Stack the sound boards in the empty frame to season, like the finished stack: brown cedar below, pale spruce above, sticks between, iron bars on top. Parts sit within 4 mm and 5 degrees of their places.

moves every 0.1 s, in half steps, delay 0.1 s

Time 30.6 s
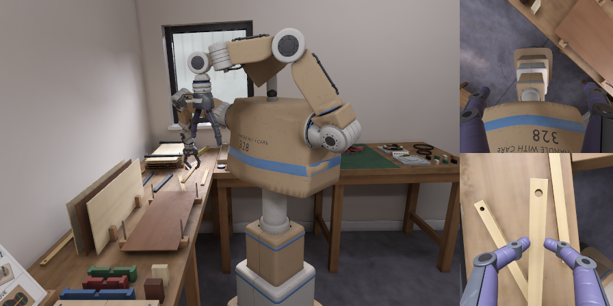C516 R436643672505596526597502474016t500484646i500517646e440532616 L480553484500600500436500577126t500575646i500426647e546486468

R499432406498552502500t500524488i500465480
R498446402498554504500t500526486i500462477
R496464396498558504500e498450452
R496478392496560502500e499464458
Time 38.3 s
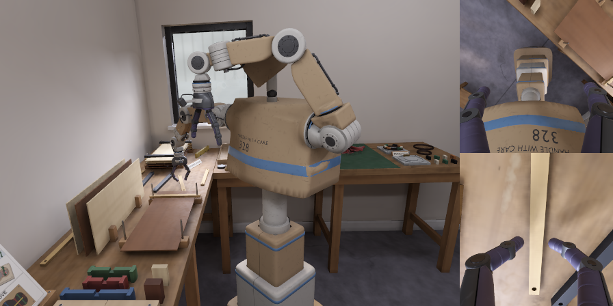C516 R418661666500600500404500473032t500475646i500523646e447555626 L480553484500600500436500577126t500575646i500426647e546486468

R504512500t500504500i500497501
Rt500505500i500495500
R504498498t500505500i500494500
Rt500502500i500498500
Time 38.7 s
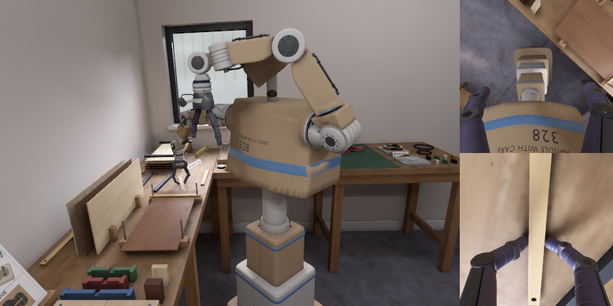C516 R418665666500600500404500473021t500482646i500519647e448560625 L480553484500600500436500577126t500575646i500426647e546486468

Rt500510496i500484494
Rt500520491i500470485
R504496500t500527485i500461476
R504482500t500526486i500462477
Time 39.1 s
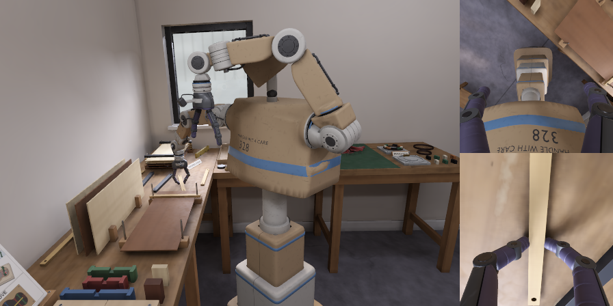C516 R418665665500600500404500473016t500484646i500517646e448560625 L480553484500600500436500577126t500575646i500426647e546486468

R504466498t500527486i500462477
R502452498t500526486
R504446498
R504452498
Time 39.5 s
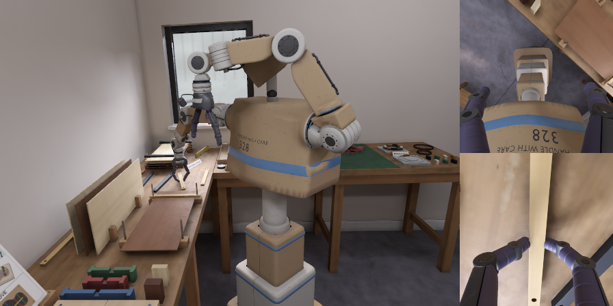C516 R418660666500600500404500473015t500485645i500516646e447554626 L480553484500600500436500577126t500575646i500426647e546486468

R504462498
R502476498
hold
hold
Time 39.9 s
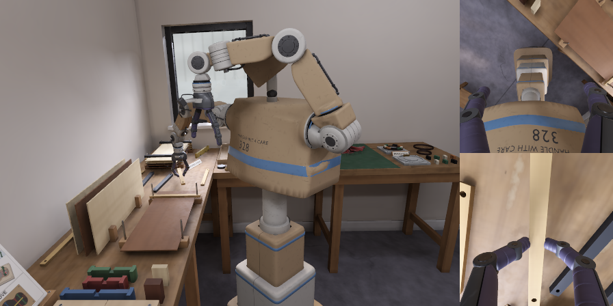C516 R418653665500600500404500473015t500485645i500516646e447546626 L480553484500600500436500577126t500575646i500426647e546486468

hold
R507482487
R508464471500498500500
R511444455500496500500
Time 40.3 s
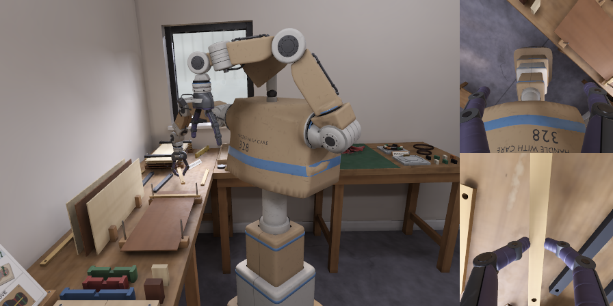C516 R418651664500600500404500473015t500485645i500516646e447545625 L479553484500600500436500577126t500575646i500426647e546486468

R513430441498494500500
R515422435498494500500e498410468
R515420431498494500500
R516430423498494500500
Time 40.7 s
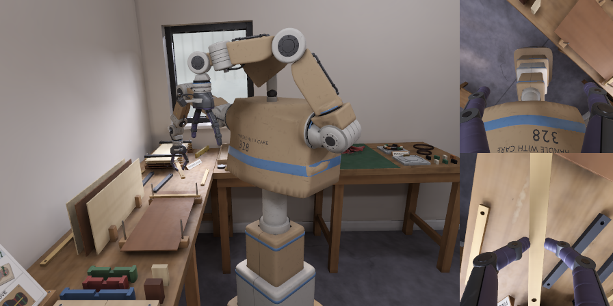C516 R420637652499600500405499469015t500485645i500516646e447526621 L480553484500600500436500577126t500575646i500426647e546486468

R517444414498492500500
R519466406498492500500
R520484400498492500500
R520498398498490500500
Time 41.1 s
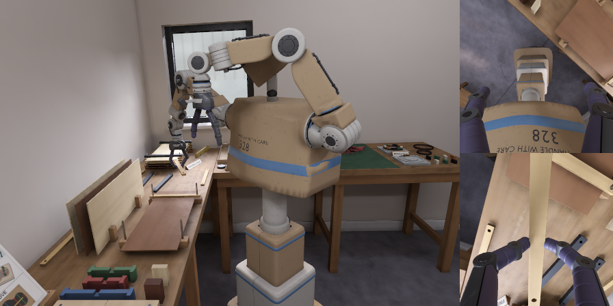C516 R423628634499600500407499464015t500485645i500516646e448510612 L480553484500600500436500577126t500575646i500426647e546486468

R520504398498490500500e490484471
R520510400498492500500e486492473
R519512408498492502500e484500479
R516510427498492502500
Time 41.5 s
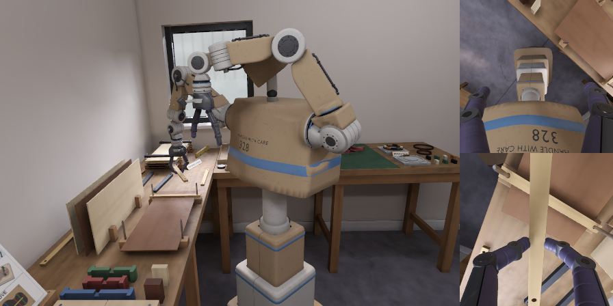C516 R427630613498600499409498458015t500485645i500516646e447506606 L480553484500600500436500577126t500575646i500426647e546486468

R512504449
R508502473498498500500
hold
hold
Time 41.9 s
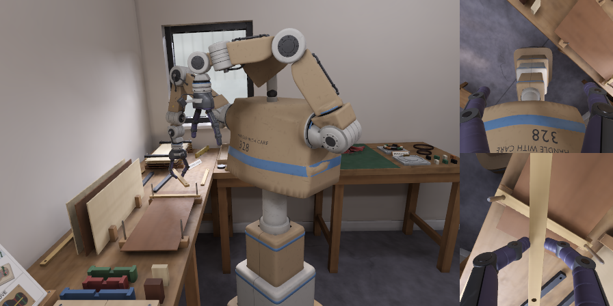C516 R429632604498600499411497455015t500485645i500516646e445506604 L480553484500600500436500577126t500575646i500426647e546486468

hold
hold
B499500505
B496499513
B493498522
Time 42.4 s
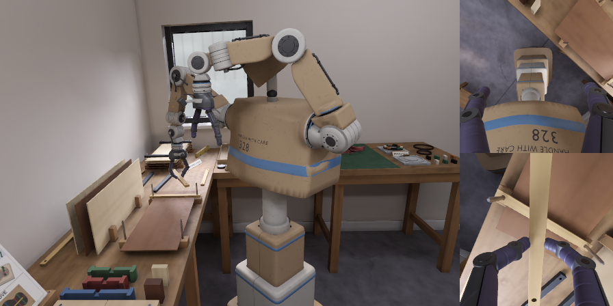C516 R428632604498600498411497455015t500485645i500516646e445506604 L480553483500600500436500577126t500575646i500426647e546486468

B490497531
B488497541
B485496550
B483495558
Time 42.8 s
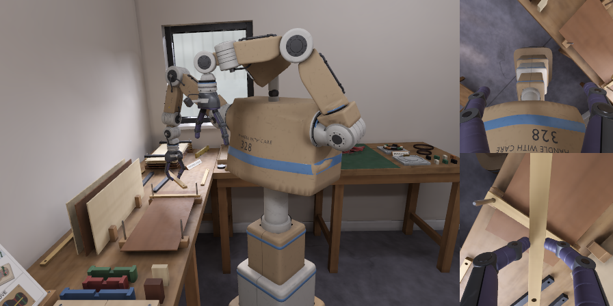C516 R424632597498600498415497448015t500485645i500516646e440506598 L485553482500600500430500571126t500575646i500426647e553486472

B481494564
B480494569
B478493575
B477493579
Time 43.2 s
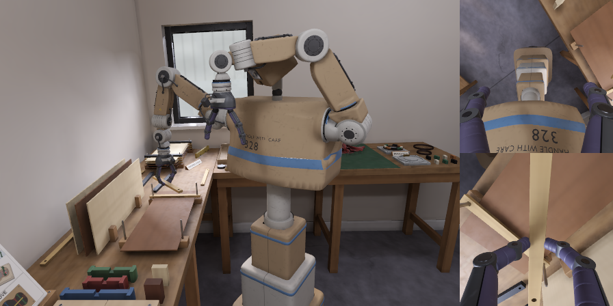C516 R415632581498600498426497433015t500485645i500516646e432506585 L497553479500600500418500557126t500575646i500426647e565486482

B475493582
B474492586
B475492585
B475492588
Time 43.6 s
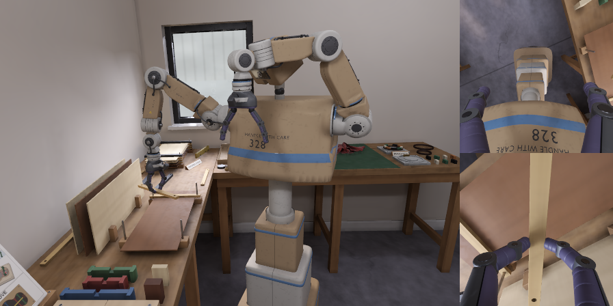C516 R410632560499600498443497418015t500485645i500516646e424506567 L513553478500600500407500537126t500575646i500426647e578486497

B475492584
R502496500 B475492583
B477493578
B478494574
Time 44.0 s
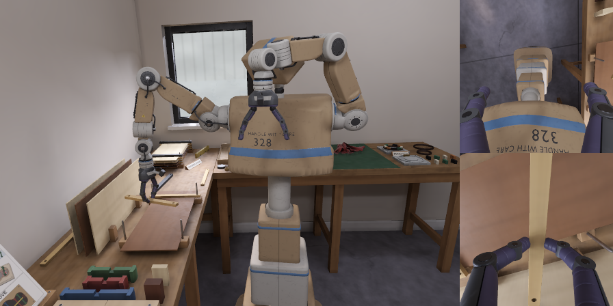C516 R409632535499600497465497406015t500485645i500516646e421506546 L529553482500600500401500513126t500575646i500426647e588486516

B480494568
B482494563
B484495555
B485496549
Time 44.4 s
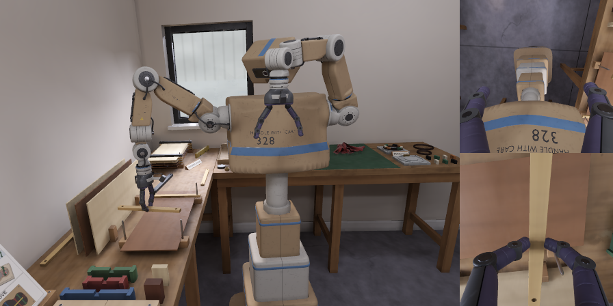C516 R413632516500600497485497401015t500485645i500516646e423506529 L541553488500600500400500493126t500575646i500426647e592486533

B488497540
B491498531
B494498521
B496499512
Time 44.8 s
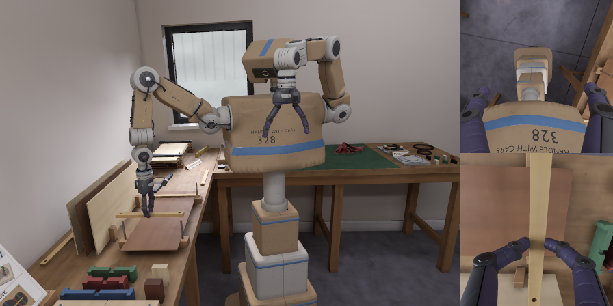C516 R417632505500600497497497400015t500485645i500516646e426506519 L548553492500600500402500481126t500575646i500426647e593486543

hold
hold
hold
hold
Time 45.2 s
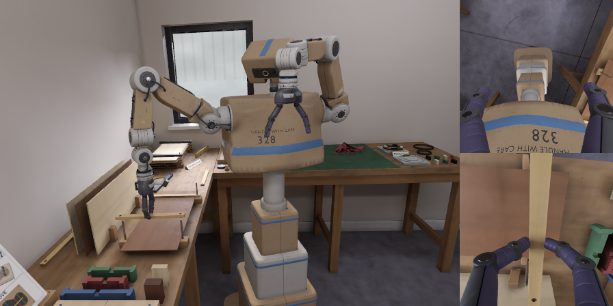C516 R418632503500600497499497400015t500485645i500516646e426506518 L549553493500600500402500479126t500575646i500426647e593486545

R499500516498502500500
R498504528498504502500
R498510524
R499514512500502500500
R500518504
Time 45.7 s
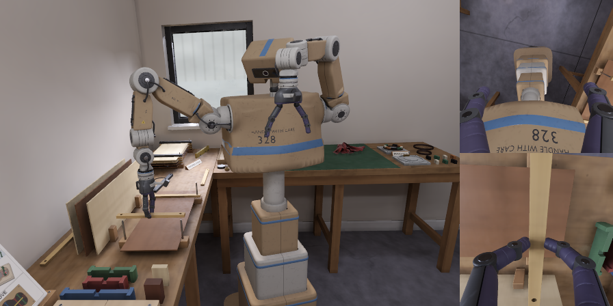C516 R417633506499600496497496400015t500485645i500516646e425507519 L549553493500600500402500479126t500575646i500426647e593486545

R502518502
R502518502
R502522504
R502534504
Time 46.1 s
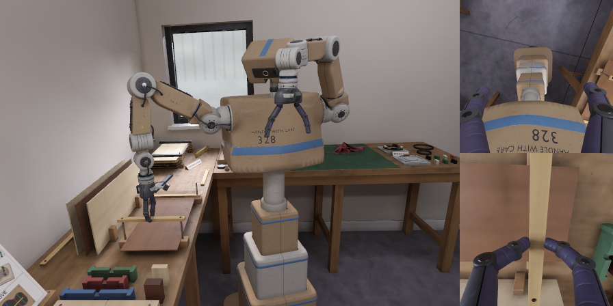C516 R417638507500600497496497400015t500485645i500516646e422511518 L549553493500600500402500479126t500575646i500426647e593486545

R502546502
R502558502
R500562502
R502554502
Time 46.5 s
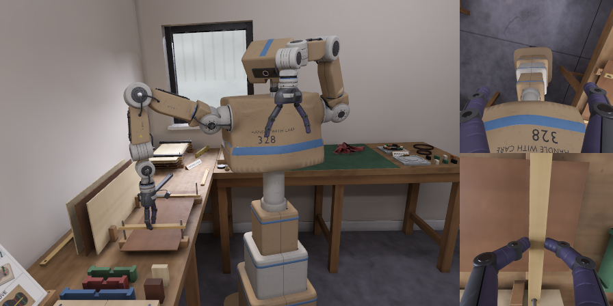C516 R417647507500600497496497400015t500485645i500516646e417521518 L549553493500600500402500479126t500575646i500426647e593486545

R502540504
R502520504
hold
hold
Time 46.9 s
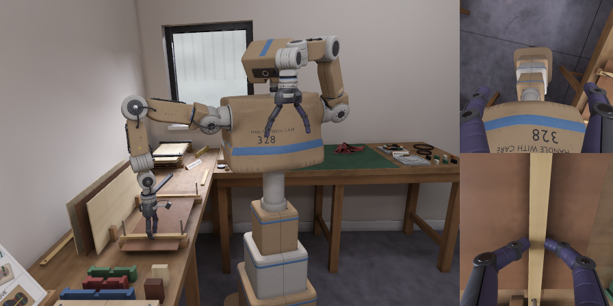C516 R417657507500600497496497400015t500485645i500516646e413531519 L549553493500600500402500479126t500575646i500426647e593486545

Rt500519491i500469484
Rt500507497i500489496
Rt500499500i500501500
Rt500497500i500503500
Rt500496500i500504500
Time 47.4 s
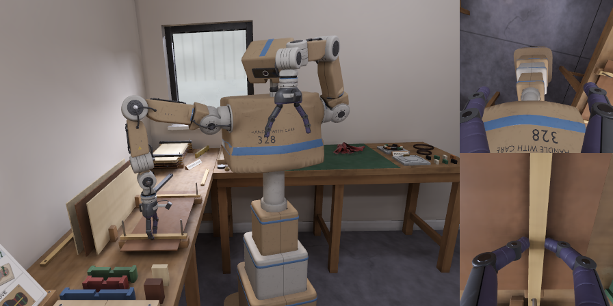C516 R417657507500600497496497400018t500483645i500518647e413531519 L549553493500600500402500479126t500575646i500426647e593486545

Rt500492500i500507499
Ri500506500
Ri500503500
R502494502t500499501
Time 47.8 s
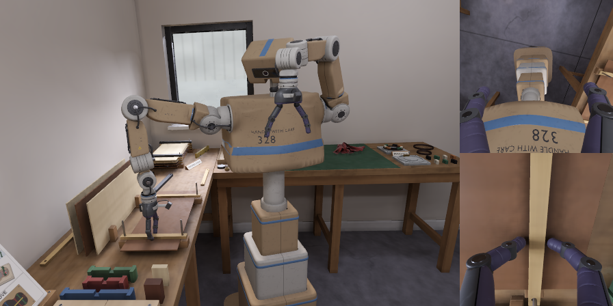C516 R417657507500600497496497400032t500476645i500524646e413531519 L549553493500600500402500479126t500575646i500426647e593486545

R502476502e511478489
R502452502
R502428502
R502414502t500501500
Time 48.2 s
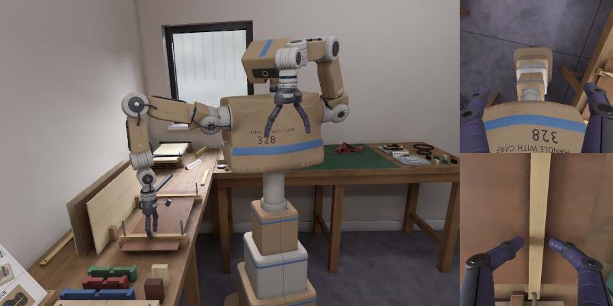C516 R417652507500600497496497400033t500475646i500525646e415526517 L549553493500600500402500479126t500575646i500426647e593486545

R502400502t500506498i500492498
R502390502t500505500i500496500
R502388504t500501500i500499500
R500388504500498500500t500507498i500490497e558414552
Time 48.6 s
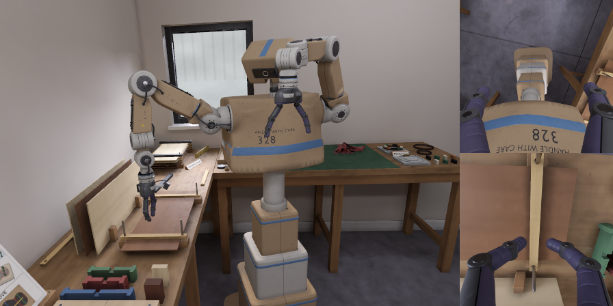C516 R418633507500600496496496400025t500479645i500520646e425507519 L549553493500600500402500479126t500575646i500426647e593486545

R494392506502494500500t500503500i500497501e544432577
R485398513504488498500t500507498i500491497e515460617
R468406529506476496500t500498501i500502501e487496639
R451414542506462496500t500506498i500491497e474522632
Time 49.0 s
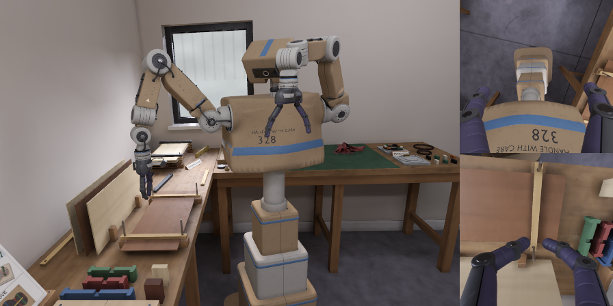C516 R416611508500600497501497400015t500484645i500515645e434492536 L549553493500600500402500479126t500575646i500426647e593486545

R438436553508452493500t500499501i500503502e476526582
R432458557510446493500t500504499i500495499e484518529
R428476560511442493500t500497502i500504503e482518501
R428488560512442495500t500503499i500494498e473524494
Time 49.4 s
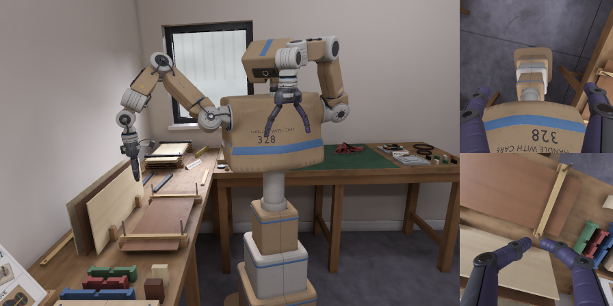C516 R404598518504600502531500405010t500486645i500513645e431495556 L549553494500600500402500479126t500575646i500426647e593486545

R427494562510442493500t500498502i500503502e473522482
R429498562510442493500t500498501i500503501
R427498562510442495500
R427498562510440495500
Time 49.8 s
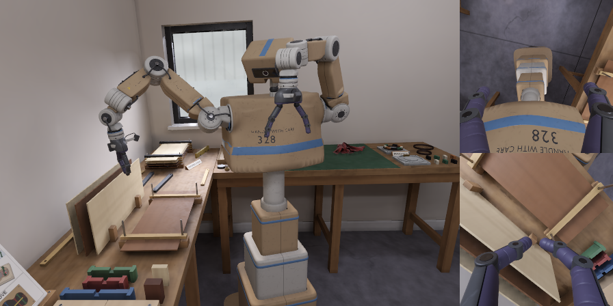C516 R389596530507599510566503425012t500485646i500513646e427499553 L549553493500600500402500479126t500575646i500426647e593486545

R429498562510442495500
R429498564510442495500
R427498564510442495500
R430498560508442495500
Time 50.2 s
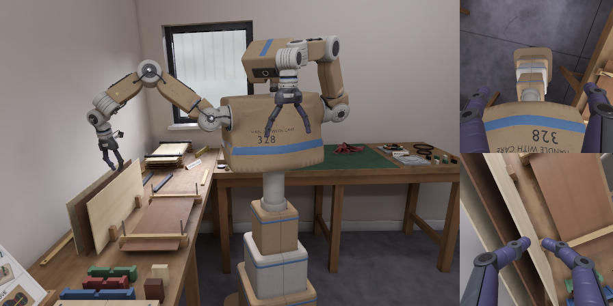C516 R374596543506598519591503459015t500484646i500515646e423502544 L549553493500600500402500479126t500575646i500426647e593486545

R440498553508450497500
R457498541506462498500
R476496524504478500500
R491496511
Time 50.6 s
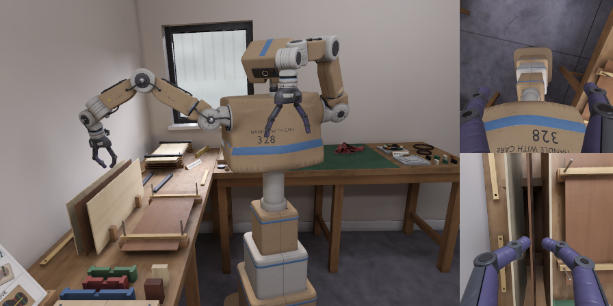C516 R361596553502597525600500492015t500484646i500515646e419508539 L549553493500600500402500479126t500575646i500426647e593486545

hold
hold
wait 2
R504498502
R504500502
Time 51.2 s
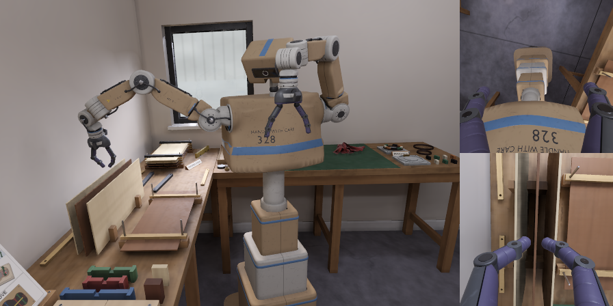C516 R359596554500597526600501496015t500484646i500515646e418509539 L549553493500600500402500479126t500575646i500426647e593486545

hold
hold
hold
R502512504
R502530504
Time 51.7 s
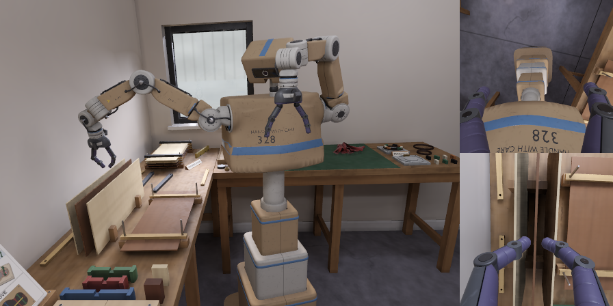C516 R360597554500597526600501496015t500484646i500515646e418509539 L549553493500600500402500479126t500575646i500426647e593486545

R500546502500500498500
R500550502t500501500i500499500
R502548502
R502538504
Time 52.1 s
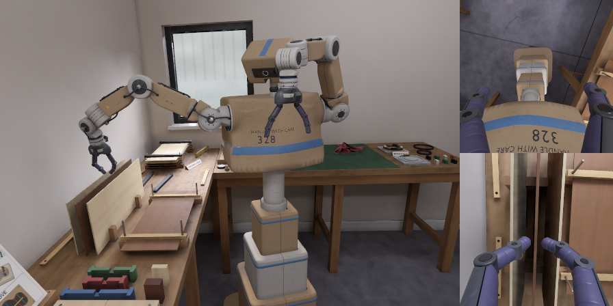C516 R359605554502597526600499496014t500484646i500515646e415514539 L549553493500600500402500479126t500575646i500426647e593486545

R502524504
R504516504
Ri500501500
R502500502
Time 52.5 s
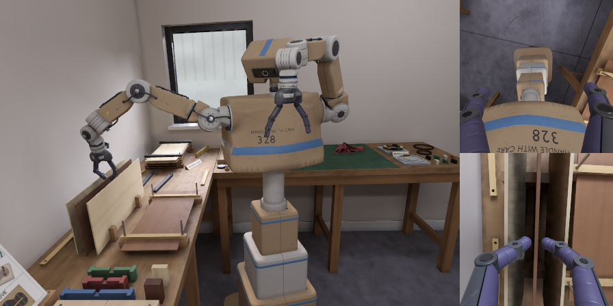C516 R360612554501597526600500496013t500485646i500514646e413517540 L549553493500600500402500479126t500575646i500426647e593486545

hold
Rt500505500i500496500
hold
Rt500505500i500495500
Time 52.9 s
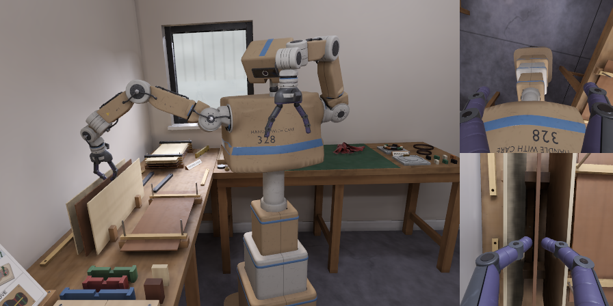C516 R359612554501597526600500496009t500488646i500513646e413517540 L549553493500600500402500479126t500575646i500426647e593486545

Rt500505500i500495500
Rt500505500i500495500
Rt500504498i500494497
R502498504t500513492i500479488
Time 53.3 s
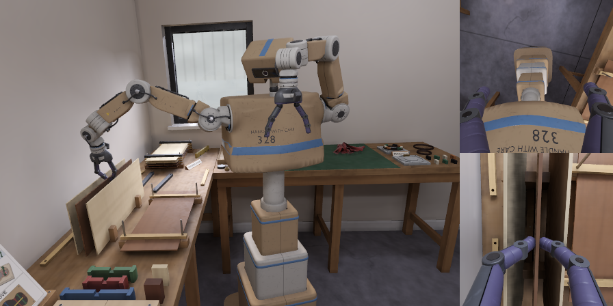C516 R359612554501597526600500496002t500492647i500510647e413517540 L549553493500600500402500479126t500575646i500426647e593486545

Rt500522486i500467478
R502494504t500525484i500464475
R502490502i500465476
R504480502t500524485
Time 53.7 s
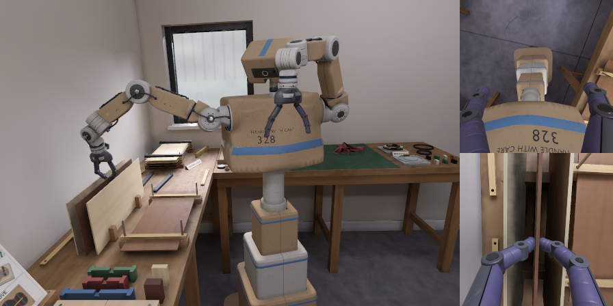C516 R359612554501597526600500496000t500493645i500508645e413517540 L549553493500600500402500479126t500575646i500426647e593486545

R504468502
R502454504
R502438504
R502422504
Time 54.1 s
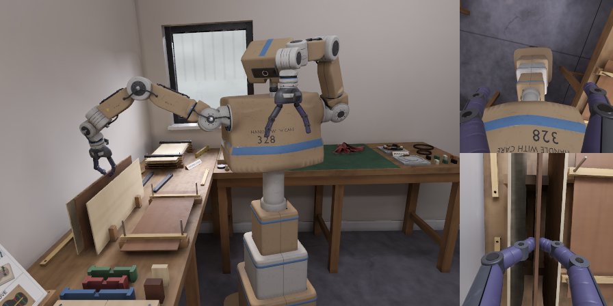C516 R359606554501597526600500496000t500493645i500508645e415514540 L549553493500600500402500479126t500575646i500426647e593486545

R502406502
R502396502
R502392502
R502390504
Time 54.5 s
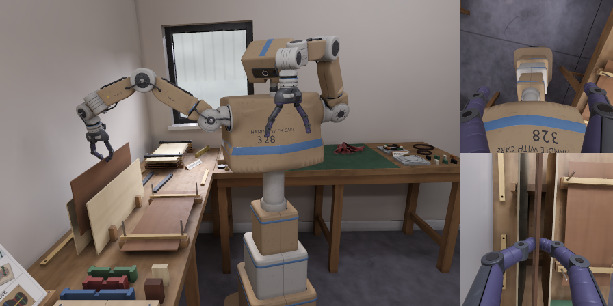C516 R359587554501597526600500496000t500493645i500508645e420506538 L549553493500600500402500479126t500575646i500426647e593486545

R502392504
R502394502
R502396504
R502414504
